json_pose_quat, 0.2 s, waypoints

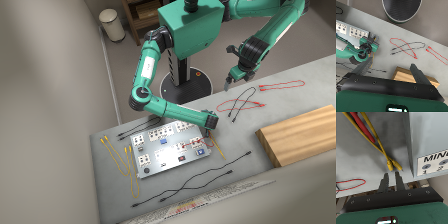R 522 -176 25, -47 17 -86, -34 -94 0, 19. L 555 -47 346, 0 0 -100, 0 100 0, 110. Base. Camera 813 -467 1033, -38 10 -92, 46 88 -10
{"right": {"position": [0.522, -0.176, 0.025], "rotation": [0.045, -0.951, 0.168, 0.257], "gripper": 0.019}, "left": {"position": [0.555, -0.047, 0.346], "rotation": [0.001, 0.000, -1.000, -0.001], "gripper": 0.110}, "base": [0.000, 0.000, 0.000]}

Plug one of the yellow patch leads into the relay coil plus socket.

{"right": {"position": [0.536, -0.181, 0.016], "rotation": [0.045, -0.951, 0.168, 0.256]}, "left": {"position": [0.554, -0.047, 0.346], "rotation": [0.000, 0.000, -1.000, -0.001]}}
